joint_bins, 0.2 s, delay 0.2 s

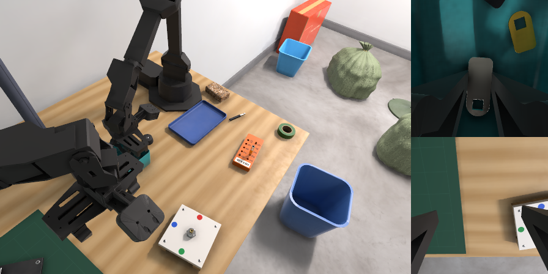R joints 55 33 44 0 105 53, 349 -66 210, -2 -4 -100, -2 100 -4, 66. L joints 73 10 115 -1 54 158, 166 131 31, 1 1 -100, -100 9 -1, 17. Camera 558 -146 660, -31 58 -75, 80 58 12

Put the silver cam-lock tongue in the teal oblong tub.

128 128 128 128 128 128 255 128 129 128 128 126 128 26
